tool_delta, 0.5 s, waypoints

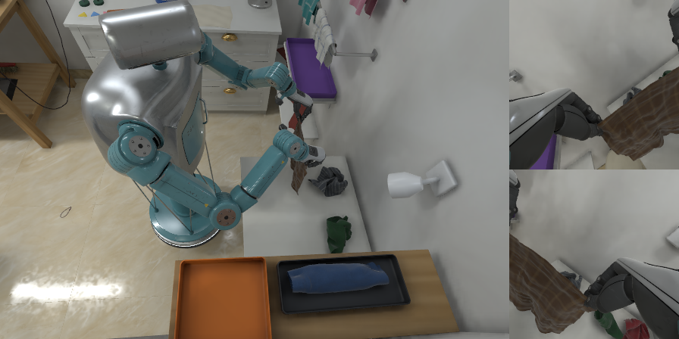R 265 812 517, 8 99 14, 99 -9 6, 0, tips 15 39 125, 21 48 125, 5 46 125. L 251 812 732, 10 99 -13, -99 9 -7, 0, tips 13 -42 125, 23 -48 125, 5 -50 125. Base. Camera 1079, 7 86 51, 100 -8 0

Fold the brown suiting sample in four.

R507497522498500500500t502520493i498487495m500494497 L486504519502500500500t504481493i496512495m500506497 B500500500
